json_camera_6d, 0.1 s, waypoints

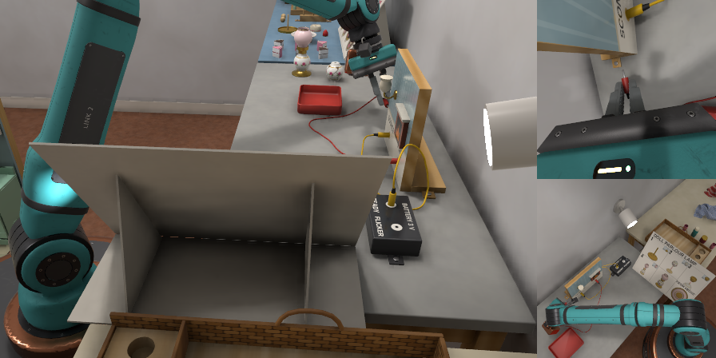R 290 -199 1117, 35 91 23, -93 31 19, 11. Camera 515, 0 -84 -54
{"arm": {"position": [0.290, -0.199, 1.117], "rotation": [-0.099, 0.278, -0.955, -0.931, 0.312, 0.187], "gripper": 0.011}}

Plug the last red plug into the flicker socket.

{"arm": {"position": [0.222, -0.170, 1.041], "rotation": [-0.463, 0.533, -0.709, -0.708, 0.259, 0.657], "gripper": 0.000}}
